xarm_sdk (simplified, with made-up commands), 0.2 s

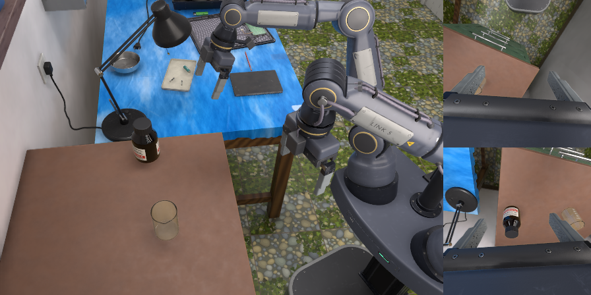R 433 -536 263, 33 -2 -94, 5 100 0, 110. L 438 -85 359, 0 0 -100, 0 100 0, 110. Camera 846 293 999, -33 -59 -74, -88 47 2
right.set_servo_cartesian([433.3, -536.0, 262.6, 180.0, 19.5, 177.0])
right.set_gripper_position(850)
left.set_servo_cartesian([438.4, -84.6, 359.3, 179.9, -0.1, -180.0])
left.set_gripper_position(850)

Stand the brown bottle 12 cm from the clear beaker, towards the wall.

right.set_servo_cartesian([481.3, -548.6, 242.0, 180.4, 23.4, 176.6])
left.set_servo_cartesian([438.2, -84.6, 359.4, 179.9, -0.1, -180.0])
